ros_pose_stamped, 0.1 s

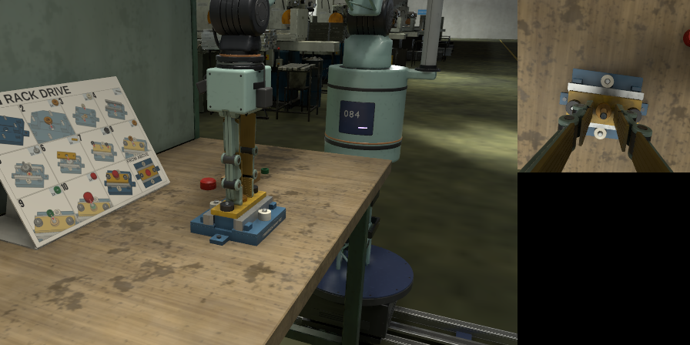R 1020 -25 79, 0 0 -100, -100 0 0, 40. Base. Camera 1849 387 401, -87 -39 -30, -41 91 1
pose: {position: {x: 1.0199, y: -0.0246, z: 0.0793}, orientation: {x: 0.707, y: -0.707, z: 0.000, w: 0.000}}
gripper: {position: 0.0400}
base: {forward: 0.0000, left: 0.0000, turn_left: 0.000}

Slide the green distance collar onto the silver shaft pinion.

pose: {position: {x: 1.0200, y: -0.0246, z: 0.0793}, orientation: {x: 0.707, y: -0.707, z: 0.001, w: 0.000}}
